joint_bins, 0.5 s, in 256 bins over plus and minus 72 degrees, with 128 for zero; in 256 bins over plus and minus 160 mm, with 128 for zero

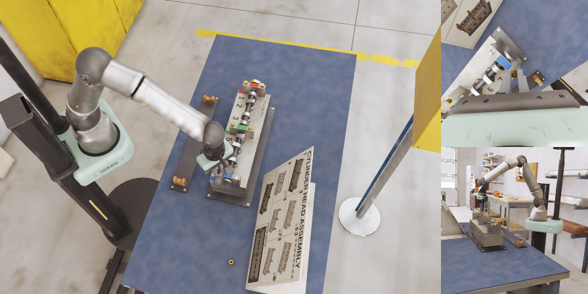R joints 62 25 6 102 -3 53 -146, 315 -425 182, 0 -1 -100, -100 -3 0, 13. Torso joints 575. Base. Camera 64 -971 1347, 23 46 -86, 83 -55 -7

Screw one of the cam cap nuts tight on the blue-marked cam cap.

125 128 124 128 130 128 143 0 128 128 128 128
